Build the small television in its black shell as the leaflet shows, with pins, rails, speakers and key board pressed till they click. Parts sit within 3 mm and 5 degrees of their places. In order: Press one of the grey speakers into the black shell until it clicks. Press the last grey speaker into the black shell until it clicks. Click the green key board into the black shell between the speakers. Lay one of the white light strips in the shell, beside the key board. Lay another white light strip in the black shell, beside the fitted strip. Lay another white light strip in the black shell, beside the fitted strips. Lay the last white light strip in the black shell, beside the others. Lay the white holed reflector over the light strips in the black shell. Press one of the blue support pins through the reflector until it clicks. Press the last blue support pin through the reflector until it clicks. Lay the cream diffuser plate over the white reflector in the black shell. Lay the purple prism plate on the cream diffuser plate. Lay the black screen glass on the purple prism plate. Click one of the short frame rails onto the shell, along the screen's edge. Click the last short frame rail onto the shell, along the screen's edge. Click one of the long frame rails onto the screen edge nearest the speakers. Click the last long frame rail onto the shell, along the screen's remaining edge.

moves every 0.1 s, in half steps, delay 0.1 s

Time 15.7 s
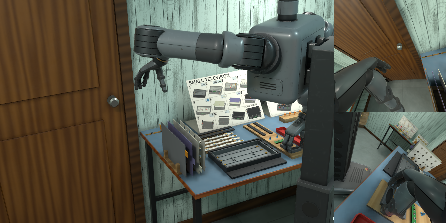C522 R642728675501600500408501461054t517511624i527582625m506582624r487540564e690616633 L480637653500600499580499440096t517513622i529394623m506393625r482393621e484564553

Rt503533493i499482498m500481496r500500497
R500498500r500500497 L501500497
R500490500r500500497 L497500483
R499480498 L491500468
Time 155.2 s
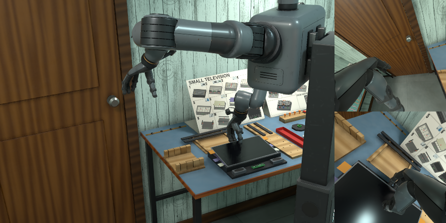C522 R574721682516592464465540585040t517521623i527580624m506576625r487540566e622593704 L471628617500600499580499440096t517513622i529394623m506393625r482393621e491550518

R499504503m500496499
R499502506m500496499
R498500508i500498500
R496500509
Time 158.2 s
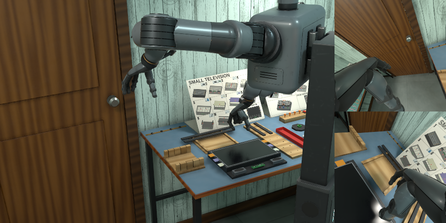C522 R583710702515596478428526564038t517506620i527579613m506544575r487540567e641581704 L471628617500600499580499440096t517513622i529394623m506393625r482393621e491550518

R537498548505462511500t500510490i499490498e573522470
R530502536503472508500t500510496i499490500
R524502530502476506500t500510499i499495500
R524502527503478505500t500506500i500499500
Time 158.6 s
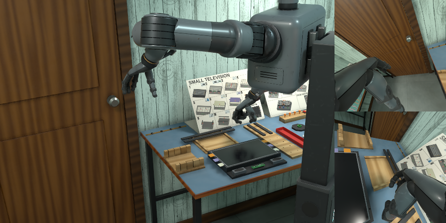C522 R589709711514598485412519544020t517519608i526568609m506544575r487540567e652584700 L471628617500600499580499440096t517513622i529394623m506393625r482393621e491550518

R523500528503478505500t501501499i500497498m500500499r500500499
R527502542504468510500t500497500i500498500m500499500r500500501e540546458
R539504563507454515500t500502500m500499500r500500501e532560454
R550508575508444516500e512566459
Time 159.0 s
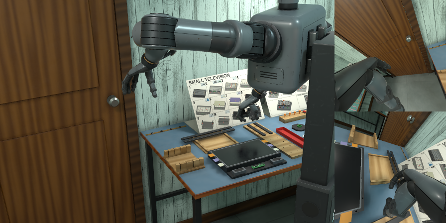C522 R595710718512599490405514527014t518524607i526564608m506544575r487540566e663594691 L471628617500600499580499440096t517513622i529394623m506393625r482393621e491550518

R555514576508442516500t500504500e479566478
R545520564507452515500t500502499i500497499m500501500r500500499
R528524544506466510500t501506498i500493497m500500498r500500497
R512520523503480505500t500501500i500499500m500501500r500500499
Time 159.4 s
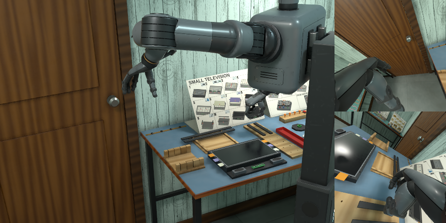C522 R607714734501600499401501485009t517527607i525562608m506544575r487540567e658609685 L471628617500600499580499440096t517513622i529394623m506393625r482393621e491550518

R504508510i500503501r500500501
R501500502m500500501
hold
hold
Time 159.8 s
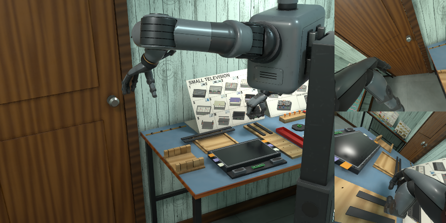C522 R607715736500600499402500480009t518528607i525563608m506544575r487540567e656611685 L470628617500600499580499440096t517513622i529394623m506393625r482393621e491550518

R500504500 L501504502
R500518500e501516502 L500518500e500518500
R498534501e501534502 L499534498e501536497
R498544501e500546500 L500546500e502546499
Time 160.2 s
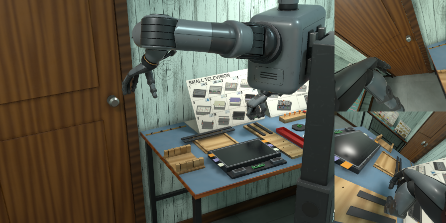C522 R608718736500600499402500480009t518528607i525564609m506544575r487540567e656615685 L471631617500600499580499440096t517513622i529394623m506393625r482393621e491554518

R500546500e500546500 L500546500e500544500
R502540499e504540500 L500540500e502542499
R500526500e506526501 L500524500e501530497
Re503510501
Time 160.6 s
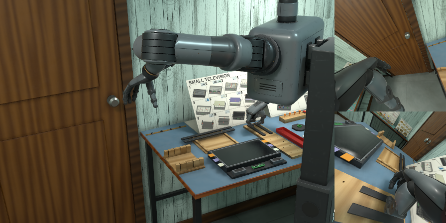C522 R607727736500600499402500480009t518528607i525564609m506544575r487540567e656623685 L471640617500600499580499440096t517513622i529394623m506393625r482393621e491563518

hold
hold
hold
hold
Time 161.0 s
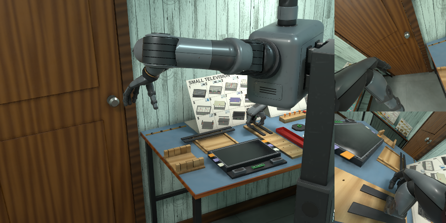C522 R607728736500600499402500480009t518528607i525564609m506544575r487540567e656623685 L471640617500600499580499440096t517513622i529394623m506393625r482393621e491563518

R504512500502500499500
R509522499503500501500
R506522498
R502516499
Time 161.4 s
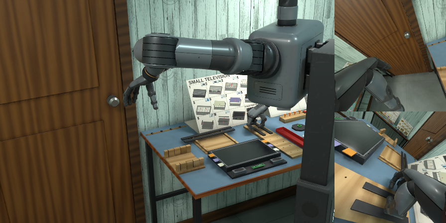C522 R609731736500600500402500480009t518528607i525564609m506544575r487540567e654626684 L471640617500600499580499440096t517513622i529394623m506393625r482393621e491563518

R500510500
hold
hold
R500498500
hold
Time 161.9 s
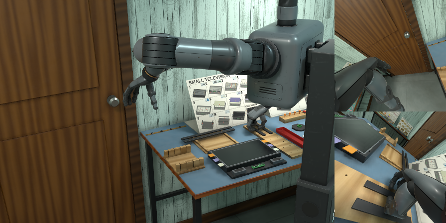C522 R609733736500600501402500480009t518528607i525564609m506544575r487540567e653627684 L471640617500600499580499440096t517513622i529394623m506393625r482393621e491563518

Rt500503500i500498500
Rt500505500i500495500
hold
Ri500495500
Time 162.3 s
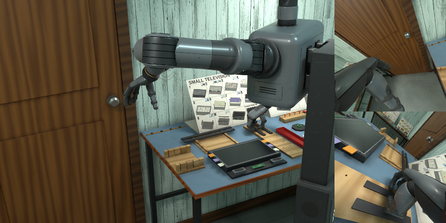C522 R609733736500600501402500480004t518531607i525561609m506544575r487540567e653627684 L471640617500600499580499440096t517513622i529394623m506393625r482393621e491563518

Rt500501499i500497499r500500499
Rt501510495i499489494m500500497r500500497
Rt503518490i499483488
Rt503521488i498480486m500500497r500500497
Rt503523487i498478485m500500497r500500497
